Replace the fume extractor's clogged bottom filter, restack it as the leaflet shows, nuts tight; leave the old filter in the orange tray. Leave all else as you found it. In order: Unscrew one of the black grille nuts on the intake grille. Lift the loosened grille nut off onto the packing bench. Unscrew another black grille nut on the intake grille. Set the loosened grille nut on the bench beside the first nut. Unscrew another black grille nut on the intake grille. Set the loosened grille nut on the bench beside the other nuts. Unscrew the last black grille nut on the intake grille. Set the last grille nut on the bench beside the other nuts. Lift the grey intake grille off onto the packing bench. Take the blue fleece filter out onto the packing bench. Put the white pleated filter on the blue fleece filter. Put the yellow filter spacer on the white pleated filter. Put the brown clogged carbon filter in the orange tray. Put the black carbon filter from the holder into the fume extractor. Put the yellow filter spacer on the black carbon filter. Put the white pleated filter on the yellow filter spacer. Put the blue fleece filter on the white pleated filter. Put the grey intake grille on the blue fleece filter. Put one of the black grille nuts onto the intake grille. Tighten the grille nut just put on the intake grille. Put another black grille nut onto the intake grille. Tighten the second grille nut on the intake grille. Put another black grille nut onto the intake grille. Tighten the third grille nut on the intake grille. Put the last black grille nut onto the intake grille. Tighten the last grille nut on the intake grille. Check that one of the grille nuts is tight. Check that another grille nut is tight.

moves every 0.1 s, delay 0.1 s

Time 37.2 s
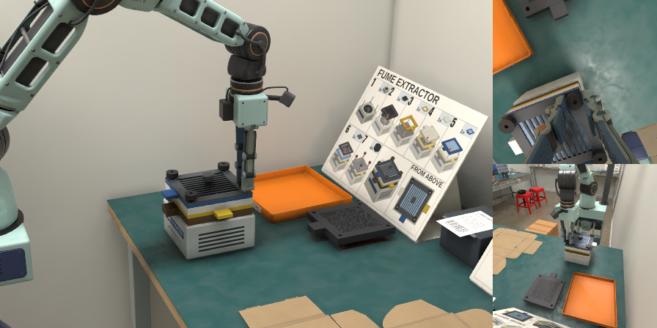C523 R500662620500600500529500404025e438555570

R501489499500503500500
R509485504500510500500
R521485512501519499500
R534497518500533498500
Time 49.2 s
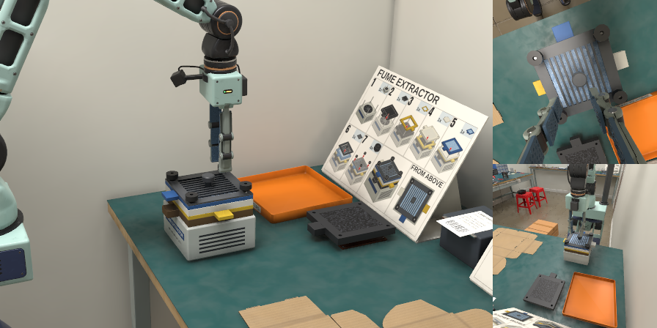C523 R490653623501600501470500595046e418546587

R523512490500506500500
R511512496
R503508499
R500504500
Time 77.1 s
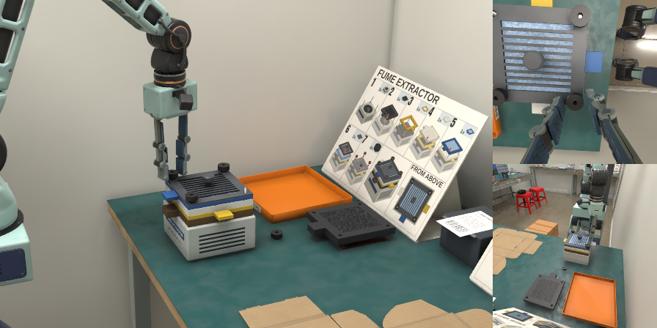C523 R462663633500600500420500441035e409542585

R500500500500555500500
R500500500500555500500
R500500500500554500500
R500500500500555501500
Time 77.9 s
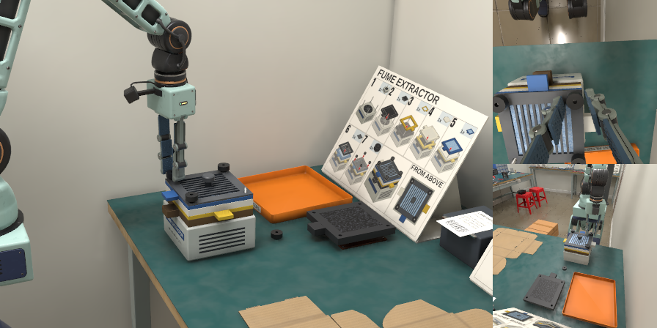C523 R462663633500600500449500586035e406542588

R500500500500555500500
R500500500500555500500
R500500500500556500500
R500500500500555500500
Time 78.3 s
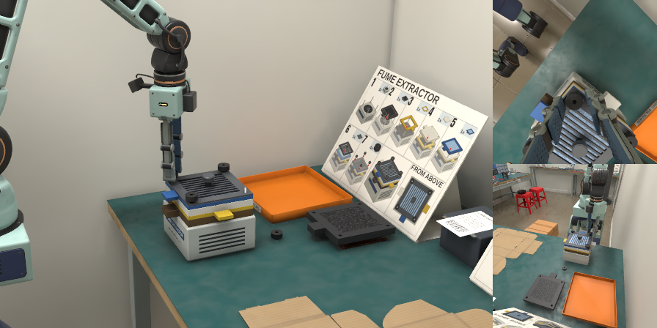C523 R462663633500600500531500595035e404542590

R500500500500554500500
R500500500500555500500
R500500500500555500500
R500500500500555500500
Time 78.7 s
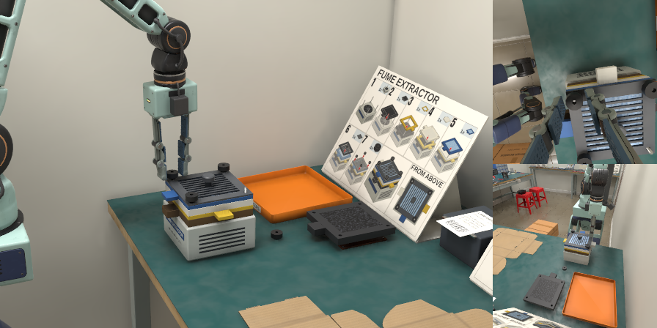C523 R462663633500600500591500541035e403542592

R500500500500556500500
R500500501500556500500
R500500501501547500484e494501508
R500500500500508500500
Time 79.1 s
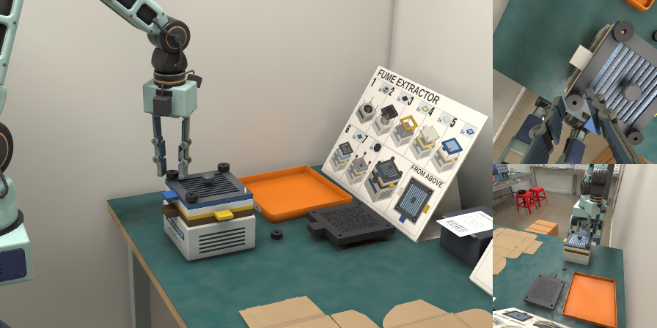C523 R462663633500600500591500459035e401542594

R500500500500467500500
R500500500500448500500
R500500500500444500500
R501500500500445500500
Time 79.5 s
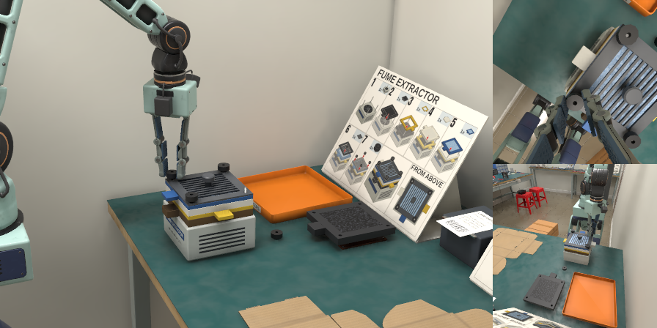C523 R462663633500600500599500485025e401542594

R501500499500445499500
R501500499500445499500
R501500500500445500500
R501500500500446500500
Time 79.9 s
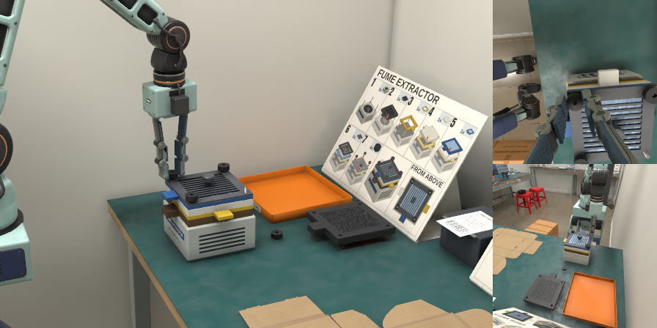C523 R461663633500600500576500564024e403542592

R502500500500445499500
R502500500500445499500
R502500500500446500500
R502500500500446500500
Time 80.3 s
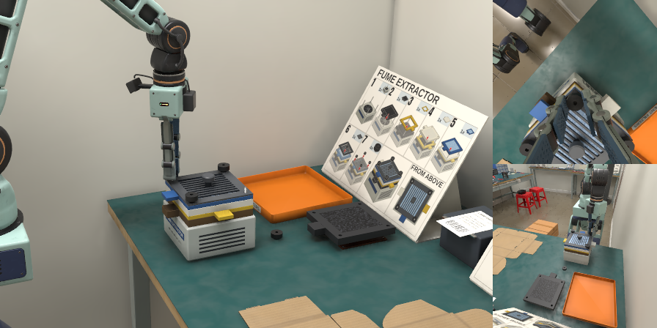C523 R461663633500600500503500600024e405542590

R502500500501444499500
R502500501501444499500
R502500501500446500500
R501500501500445500500
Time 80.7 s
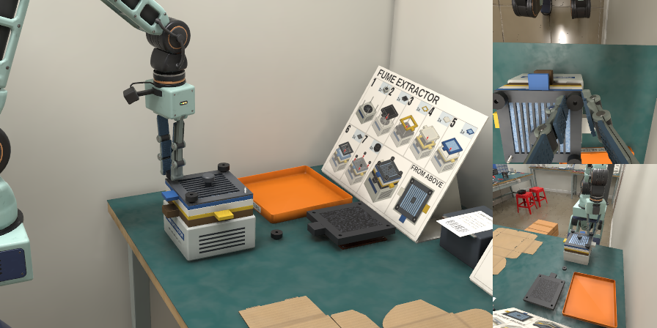C523 R462663633500600500428500570024e406542588

R501500501501445499500
R501500501501445499500
R501500501500446500500
R501500501500445500500
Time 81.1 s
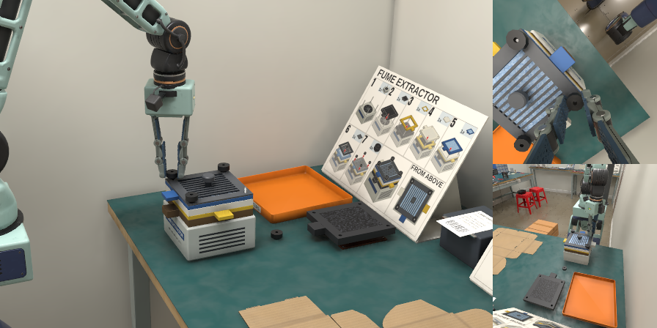C523 R462663633500600500400500494024e408542586

R500500501500446499500
R500500501500445499500
R500500501500444500500
R500500500501445500500
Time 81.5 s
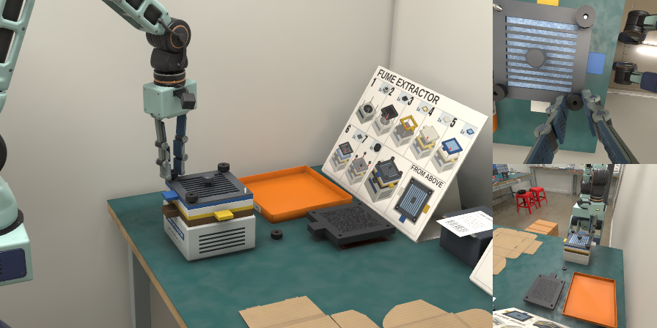C523 R462663633500600500438500421024e410542584

R500500500501445500500
R500500500500445500500
R500500500500449500500
R500500500500467500500
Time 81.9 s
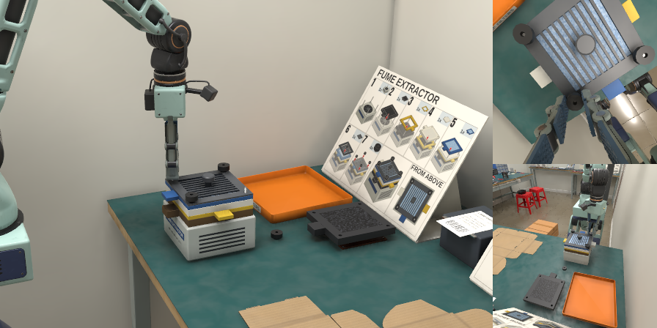C523 R462663633500600500516500401024e411542582

hold
hold
hold
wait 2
R500500499
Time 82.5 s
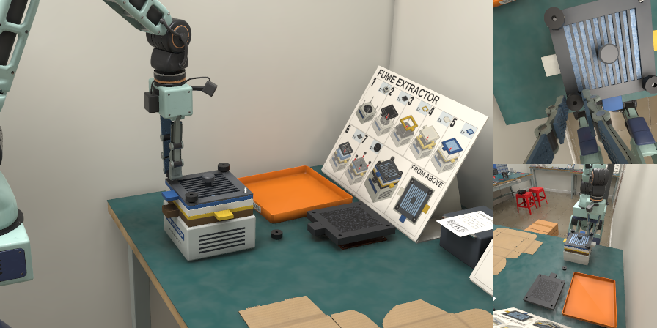C523 R462663633500600501544500410024e412542581

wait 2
R500500499500523500511
R500500499500546500500
R500500500500555500500
R500500500500555500500
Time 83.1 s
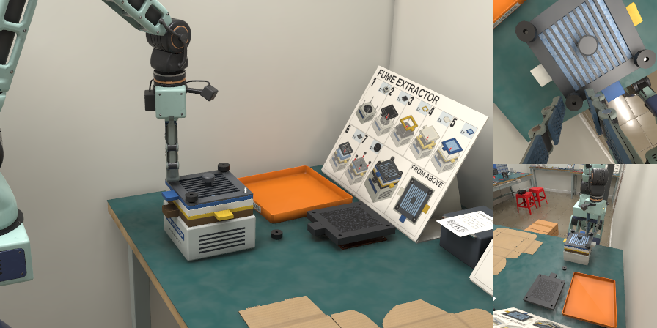C523 R462663633500600501500501400035e411542581

R500500500500554500500
R500500500500555501500
R500500500500555501500
R500500500500555500500
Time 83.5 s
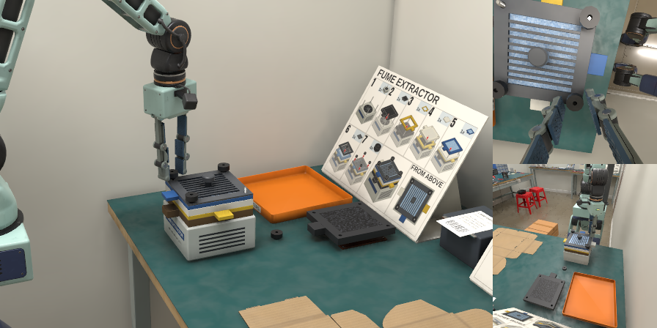C523 R462663633500600501426500432035e409542584

R500500501500555500500
R500500501500554500500
R500500500500556501500
R500499500500555501500
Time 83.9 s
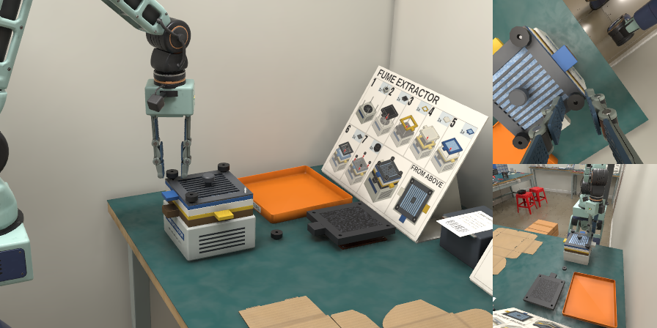C523 R462663633500600500400500509035e408542586

R500500500500555500500
R500500500500554500500
R500500500500555500500
R500500500500555500500
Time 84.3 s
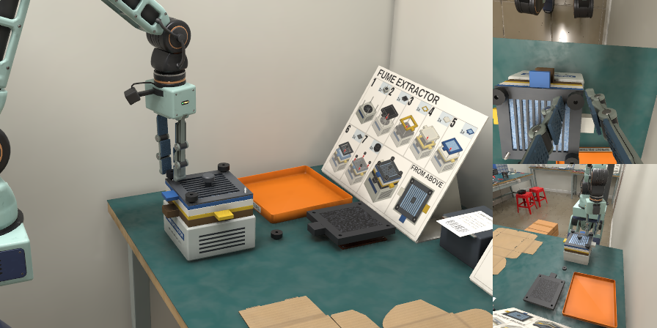C523 R462663633500600500441500581035e406541587

R500500501500554501500
R500500500500555501500
R500500500500554500500
R499500500500554500500
